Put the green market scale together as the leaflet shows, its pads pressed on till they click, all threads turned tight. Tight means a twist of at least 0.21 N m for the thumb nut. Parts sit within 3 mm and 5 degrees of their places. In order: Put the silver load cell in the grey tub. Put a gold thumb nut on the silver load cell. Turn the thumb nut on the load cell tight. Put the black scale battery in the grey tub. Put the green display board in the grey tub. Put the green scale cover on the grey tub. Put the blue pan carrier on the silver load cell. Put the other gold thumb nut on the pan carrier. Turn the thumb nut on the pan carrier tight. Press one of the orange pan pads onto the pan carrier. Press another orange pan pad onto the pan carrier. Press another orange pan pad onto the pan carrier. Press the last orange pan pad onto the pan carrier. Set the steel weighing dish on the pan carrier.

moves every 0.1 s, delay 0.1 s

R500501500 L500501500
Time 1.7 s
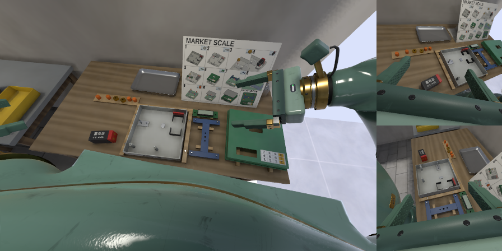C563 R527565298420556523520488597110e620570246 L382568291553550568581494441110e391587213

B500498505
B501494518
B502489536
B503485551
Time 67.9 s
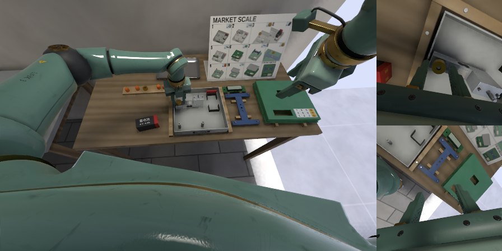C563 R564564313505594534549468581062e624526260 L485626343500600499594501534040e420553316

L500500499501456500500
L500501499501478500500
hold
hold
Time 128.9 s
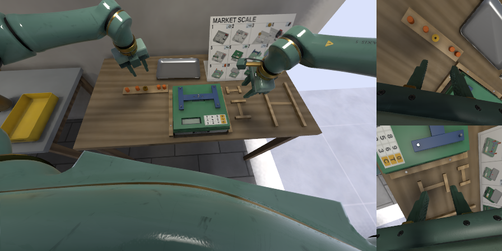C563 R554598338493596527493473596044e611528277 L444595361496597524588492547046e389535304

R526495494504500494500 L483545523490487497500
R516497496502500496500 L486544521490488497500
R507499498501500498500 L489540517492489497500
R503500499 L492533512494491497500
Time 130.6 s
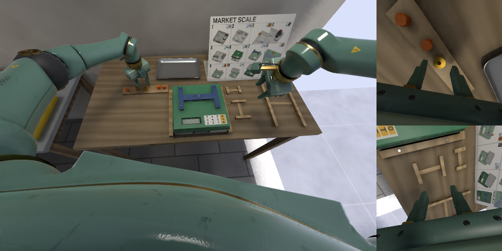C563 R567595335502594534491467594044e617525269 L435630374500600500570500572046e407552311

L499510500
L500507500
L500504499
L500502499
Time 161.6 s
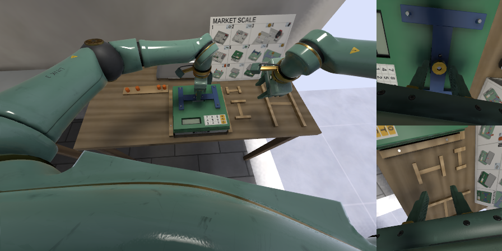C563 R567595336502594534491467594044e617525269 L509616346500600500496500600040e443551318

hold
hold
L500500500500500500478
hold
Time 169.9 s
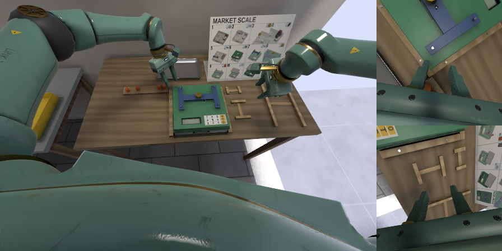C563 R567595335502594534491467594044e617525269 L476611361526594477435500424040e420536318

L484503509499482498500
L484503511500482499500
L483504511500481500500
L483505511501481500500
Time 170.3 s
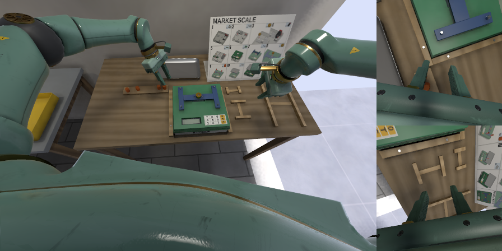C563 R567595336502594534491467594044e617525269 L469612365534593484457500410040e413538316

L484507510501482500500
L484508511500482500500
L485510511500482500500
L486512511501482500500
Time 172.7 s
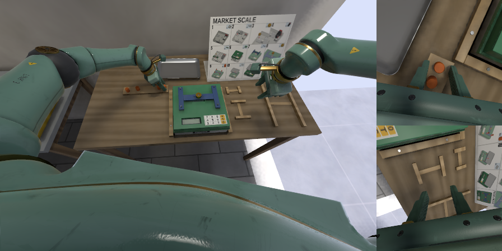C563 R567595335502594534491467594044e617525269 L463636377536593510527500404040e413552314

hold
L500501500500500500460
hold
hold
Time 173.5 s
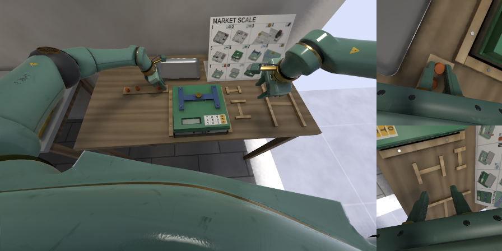C563 R567595335502594534491467594044e617525269 L463636377536593510527500404020e413552314

L500497500
L500492500
L501483498500499500500
L503476496500497500500
L510470491500494500500
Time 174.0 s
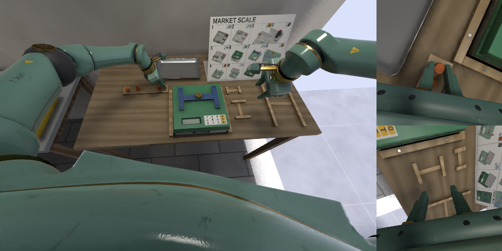C563 R567595335502594534491467594044e617525269 L463632377536593510528500404020e411550314

L518467486500491499500
L526469479500490499500e490474500
L531474475500489500500e498475502
L534479473500489500500e503480503
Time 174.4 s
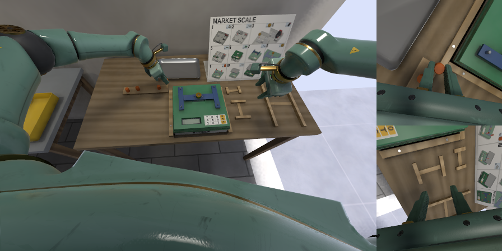C563 R567595336502594534491467594044e617525269 L470619372535592515539500408020e406540314

L533484474499490499500e506484503
L528490477499491499500
L523494482500493500500
L515501488500495500500
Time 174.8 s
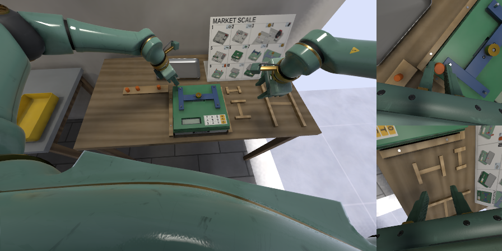C563 R567595336502594534491467594044e617525269 L483611361532592520552500415020e408533315

L508505494
hold
L500502499
hold
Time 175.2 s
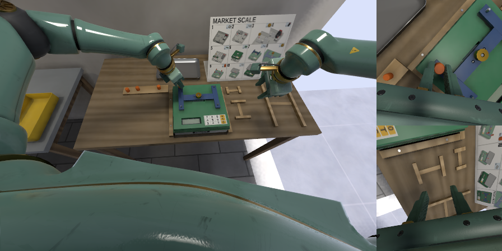C563 R567595336502594534491467594044e617525269 L487612358531593521556500417020e410533316

hold
L500501500500499500500
L499502500
L499503499
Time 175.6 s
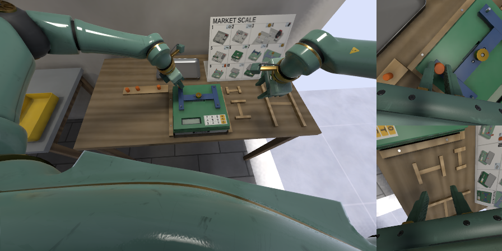C563 R567595336502594534491467594044e617525269 L487612358531593521556500417020e410533316

L499503499
L499504500
L499504500
L499504500
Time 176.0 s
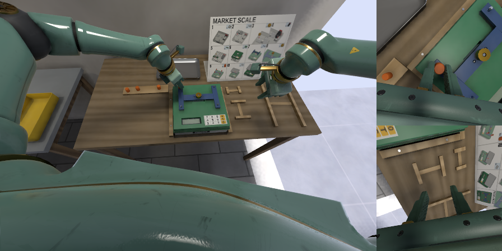C563 R567595336502594534491467594044e617525269 L487613358531593522556500417020e410534316

L500504500
L500505499
L500505499
L500505499
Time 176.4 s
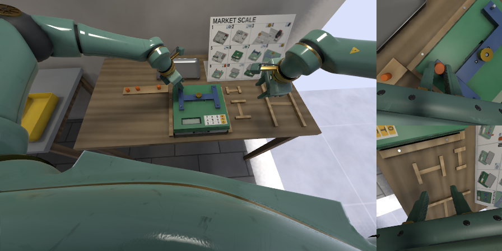C563 R567595336502594534491467594044e617525269 L487615358531593522556500417020e411535316

L500505499
L500505499
L500506499
L500508499
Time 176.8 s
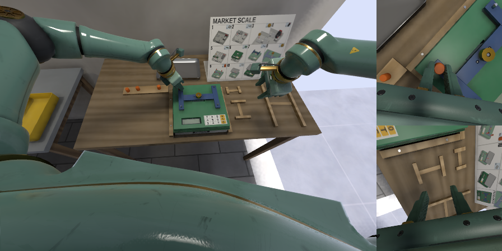C563 R567595336502594534491466594044e617525269 L487616358531592522556500417020e411535316

L500509499
L499510499
L500511499
L500513499
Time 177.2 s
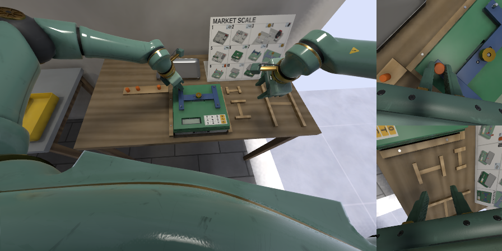C563 R567595336502594534491466594044e617525270 L487616359532592522556501417020e411536316

L500501500
hold
hold
hold
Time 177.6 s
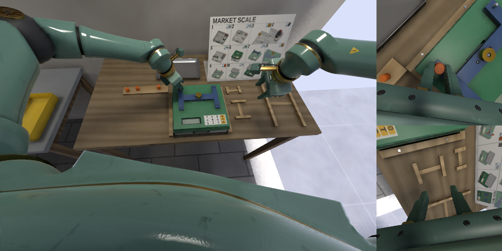C563 R567595335502594534491467594044e617525269 L487616358531593521556500417020e411535316

hold
hold
L500500499
L500499499
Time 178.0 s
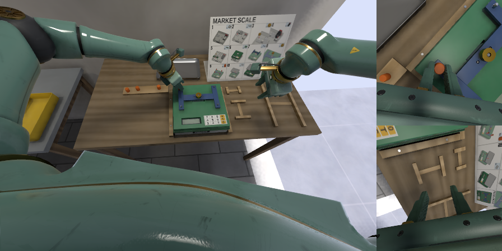C563 R567595336502594534491467594044e617525269 L487616358531593521556500417020e411536316

hold
hold
hold
L500499499500500500512
hold
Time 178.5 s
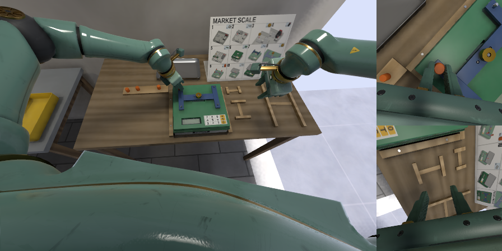C563 R567595335502594534491467594044e617525269 L487616358531593522556500417024e411535316

hold
hold
L499499499
L498495498
L493490498
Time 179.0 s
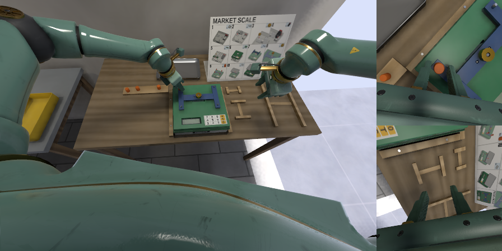C563 R567595335502594534491467594044e617525269 L487616358531593521556500417032e411535316

L487486499
L478490503500498500506
L466499511500495500500
L458508517500494500500
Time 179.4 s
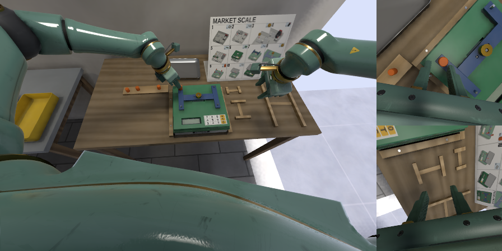C563 R567595336502594534491467594044e617525269 L482611359531593522557500418038e405532314

L454512520500493500500
L455515520499493500500
L457516520500493500500
L464518518500494500500
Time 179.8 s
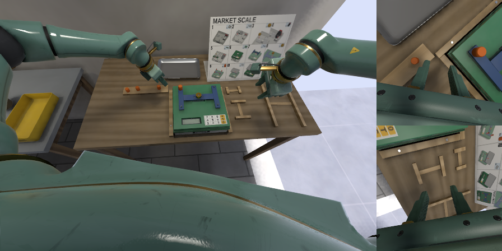C563 R567595335502594534491467594044e617525269 L463615366529593524565500424038e397535309

L474519516500495501500
L485518512500496501500
L495514507
L499508503501499500500
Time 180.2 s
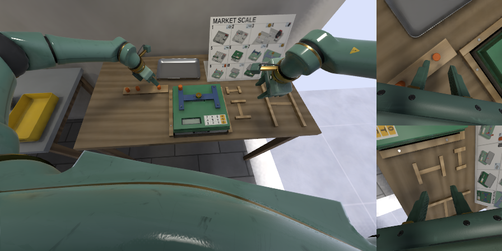C563 R567595335502594534491467594044e617525269 L452623373527593526570500429038e396540308

hold
hold
hold
L501504501
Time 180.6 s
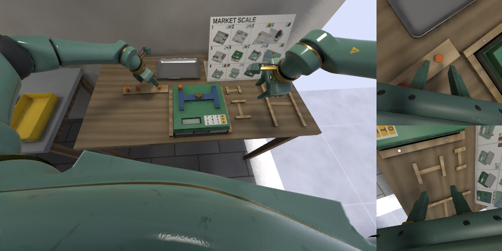C563 R567595336502594534491467594044e617525269 L451625374526593527571500430038e396541308

L502508503
L504515505500499500500
L505519506
L505519505
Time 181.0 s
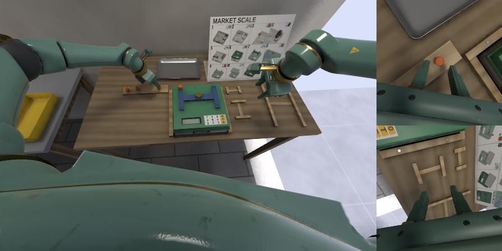C563 R567595336502594534491467594044e617525269 L452628375526593527571500430038e399543309

L504516504
L503512503
L502508502
L501504501
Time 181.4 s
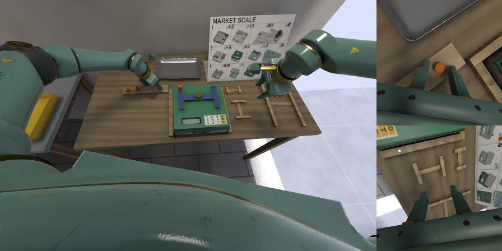C563 R567595335502594534491467594044e617525269 L454635377526593527572500430038e403548311

L500502500
hold
L500501499500500500462
hold
hold
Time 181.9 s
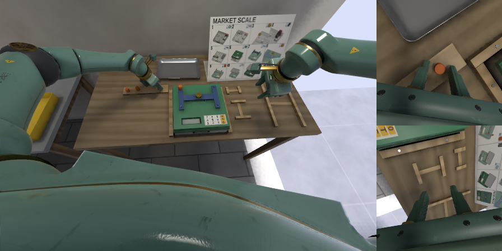C563 R567595336502594534491467594044e617525269 L454636378526593527572500430037e404549311

L500500500
hold
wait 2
L500496499
L500491499e498491501
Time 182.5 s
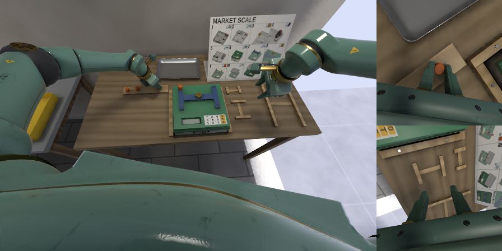C563 R567595335502594534491467594044e617525269 L454636378526593527572500430020e404549311

L500482499500501500500
L502473499500503500500
L507465498500505500500
L515460496500506500500
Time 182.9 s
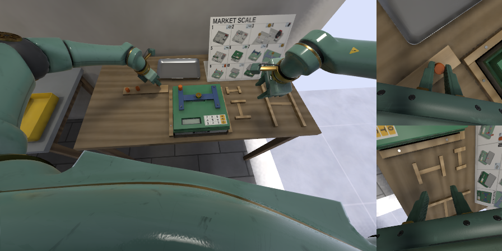C563 R567595336502594534491467594044e617525269 L455627377527593527570500428020e402543311

L525461493499507500500
L535466490499508500500
L543475489500508500500
L547482488500508500500
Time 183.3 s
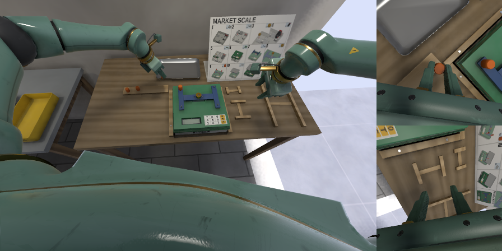C563 R567595336502594534491467594044e617525269 L467611374530593523562500421020e402535312

L550490487500508500500
L551494487500508500500
L551498487500508500500e534497510
L550500487500508500500
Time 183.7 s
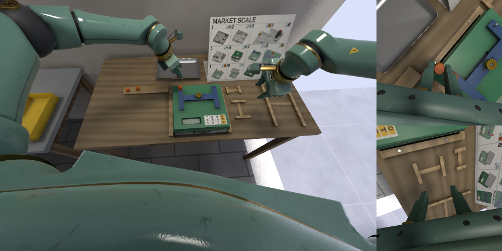C563 R567595336502594534491467594044e617525269 L488607369532593519552500415020e413532317

L550501487500508500500
L550502487500508499500
L549503487501508499500
L546505488501508500500
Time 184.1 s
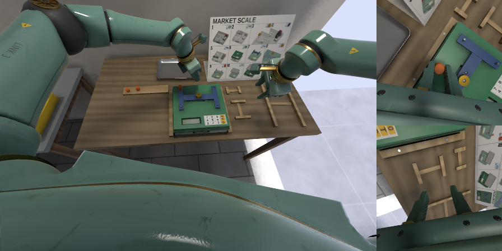C563 R567595336502594534491467594044e617525269 L507607365534593516543500410020e429533320

L539507490501506500500
L530509492500505500500
L517510495
L507509497500502499500
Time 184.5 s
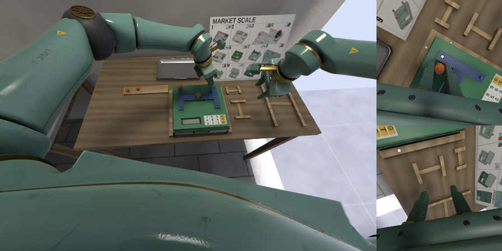C563 R567595336502594534491467594044e617525269 L523610360535593513534500406020e443537320

L502506499
hold
hold
hold
L500501500
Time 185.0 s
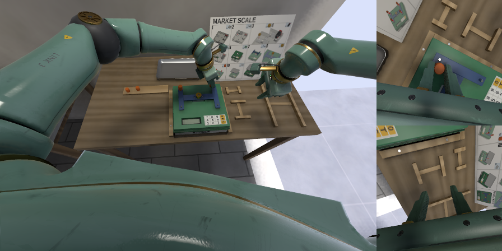C563 R567595336502594534491467594044e617525269 L526613360536593512532500405020e445539320

L502501500
L504502501
L505502501
L504502501
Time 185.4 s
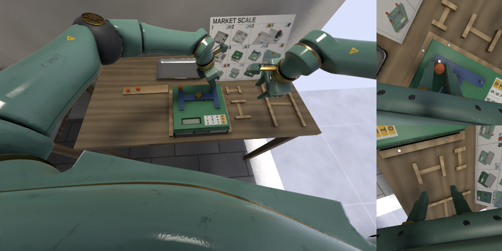C563 R567595336502594534491467594044e617525269 L527613360536593512532500405020e447539320

L504502501501500500500
L504502500
L504502501
L503502501
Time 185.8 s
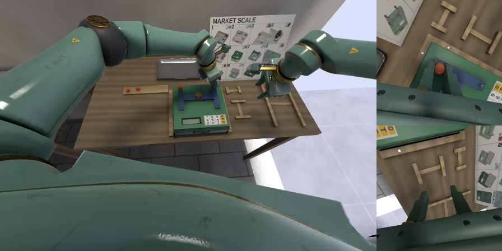C563 R567595336502594534491467594044e617525269 L529614360536593512532500405020e449540319

L501503500
L500504500
L500505500
L500505499
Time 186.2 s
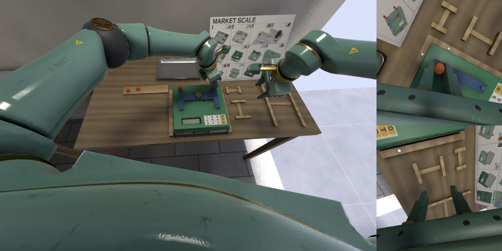C563 R567595336502594534491467594044e617525269 L529615361536592513532500405020e450541319

L499506499
L499505499
L499505499
L499505499
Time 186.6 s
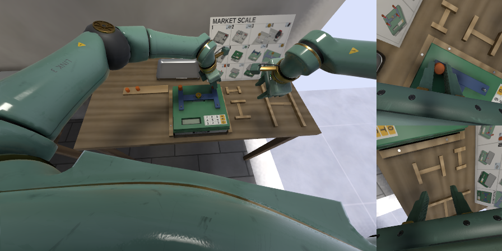C563 R567595336502594534491467594044e617525269 L529616361536592513532500405020e450542319

L499506499
L499508499
L499509499
L499511499
L499511498
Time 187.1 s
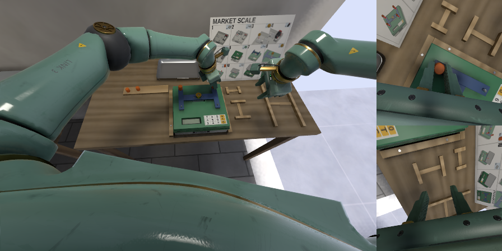C563 R567595336502594534491466594044e617525270 L530617361537592513532501405020e450543319

L500501500500500500500
L499501499499500501500
hold
hold
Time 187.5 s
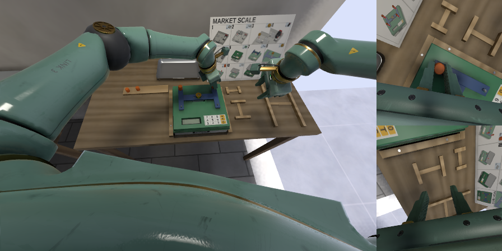C563 R567596336502594534491467594044e617525269 L529617361536592512532500405020e450542319

hold
hold
L499500498500500501500
L499499498
hold
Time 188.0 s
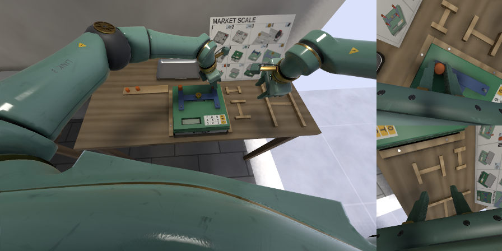C563 R567595336502594534491467594044e617525269 L529617361536592512532500405020e451542319

hold
hold
L500500499500500500500
hold
hold
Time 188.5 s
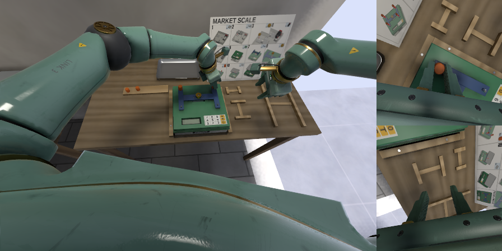C563 R567595336502594534491467594044e617525269 L530617361536592512533500405020e451542319

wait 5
L500500499500500500512
hold
hold
hold
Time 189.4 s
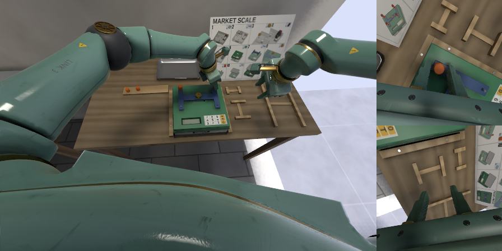C563 R567595336502594534491467594044e617525269 L530617361536592512532500405032e451542319

L499500500
L497495499
L494488497
L488481496500499501500
